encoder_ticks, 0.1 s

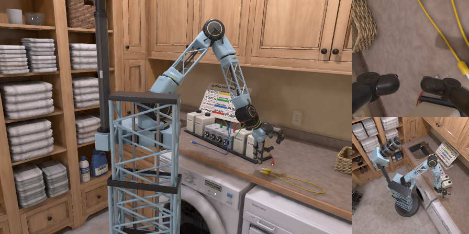R joints 42 40 -37 131 -31 -39 -137, 262 -642 1137, 27 -67 -69, -20 66 -72, 26, tips 0 -26 158, 30 124 157, 0 23 160, -30 125 157. Torso joints 728. Base. Camera -1172 -322 1669, 95 16 -27, 18 -98 2
2527,2503,1623,3542,1699,1608,486,26,0,-26,158,30,124,157,0,23,160,-30,125,157,728,0,0,2048

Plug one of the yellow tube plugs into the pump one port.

2592,2528,1629,3530,1543,1508,442,25,0,-26,158,30,124,157,0,23,160,-30,124,157,728,0,0,2048
